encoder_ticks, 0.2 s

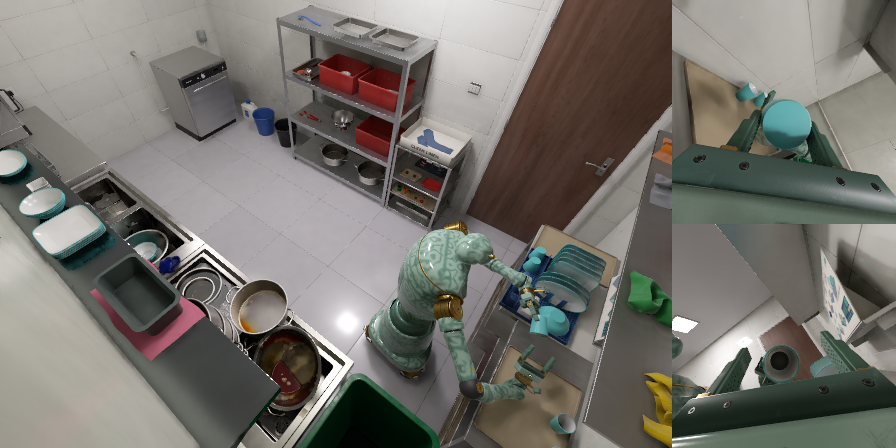R joints 64 60 -84 86 -107 -93 85, 533 -259 1021, 31 67 68, 94 -12 -31, 97. L joints 51 14 -44 107 77 -42 -140, 521 -109 1041, 32 -95 -2, -62 -23 75, 61. Torso joints 254. Base. Camera -202 -1011 2499, -19 62 -76, 95 30 1
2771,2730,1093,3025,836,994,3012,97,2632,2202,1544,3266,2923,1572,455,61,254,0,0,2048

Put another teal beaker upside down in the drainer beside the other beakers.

2768,2791,1083,3111,885,1138,2898,97,2656,2258,1556,3325,2903,1465,581,51,253,0,0,2048
